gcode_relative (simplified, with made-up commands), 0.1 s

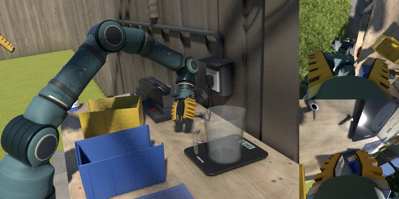R 151 -659 98, -52 40 -76, -85 -36 39, 30. L 458 -80 379, 0 0 -100, 0 -100 0, 87. Camera -683 -286 506, 90 -28 -34, -33 -94 -11

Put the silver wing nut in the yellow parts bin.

T1 G91 G1 X3.9 Y-3.9 Z-1.8 A-2.5 B-1.9 C-2.3 S28.0
